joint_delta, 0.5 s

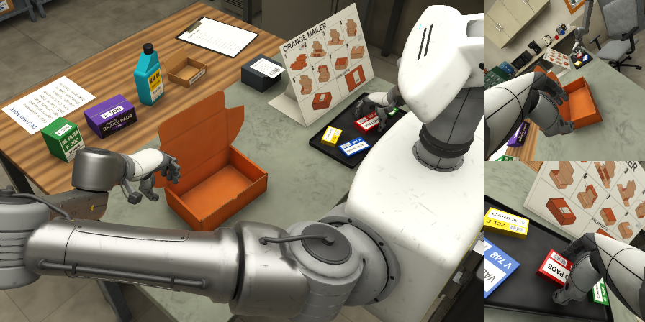R joints -5 81 -48 76 -33 0 127, 420 -675 20, 0 0 -100, 97 -24 0, 78, tips 11 4 134, 26 98 135, 6 98 135, -11 43 71. L joints 93 63 -123 106 -1 21 74, 563 121 267, 2 -17 -99, -10 98 -17, 44, tips 14 -21 134, 25 -81 135, 6 -81 135, -11 -81 131. Torso joints 853. Base. Camera -33 510 1087, 46 -51 -73, -75 -66 -1

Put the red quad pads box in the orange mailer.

R500500500500500500500485t501506500i500490500m500491500r500500500 L500500500500500500500501t500500500r500500501 B500500500
